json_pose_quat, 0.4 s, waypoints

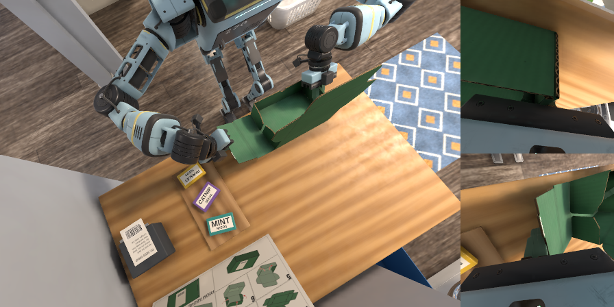R 501 -296 921, -1 51 -86, -1 86 51, 0. L 502 66 878, 56 -13 -82, -2 99 -17, 9. Base. Camera 704 -348 1581, -26 6 -96, 49 87 -8
{"right": {"position": [0.501, -0.296, 0.921], "rotation": [0.006, 0.007, -0.964, -0.267], "gripper": 0.000}, "left": {"position": [0.502, 0.066, 0.878], "rotation": [0.289, -0.035, 0.954, -0.077], "gripper": 0.009}, "base": [0.000, 0.000, 0.000]}

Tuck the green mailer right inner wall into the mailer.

{"right": {"position": [0.501, -0.262, 0.931], "rotation": [0.004, 0.008, -0.972, -0.236]}, "left": {"position": [0.501, 0.062, 0.878], "rotation": [0.289, -0.012, 0.957, 0.002], "gripper": 0.000}}
